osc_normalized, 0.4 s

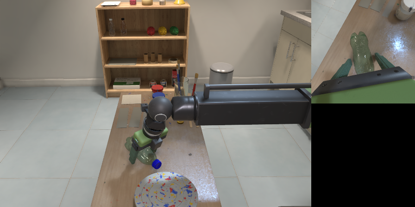R 917 -65 24, 24 -30 -92, -78 -63 0, 85. Camera 860 658 644, 1 -87 -49, -100 0 -1

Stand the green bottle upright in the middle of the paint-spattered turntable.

[0.000, 0.000, 0.000, 0.000, 0.000, 0.000, -0.01]
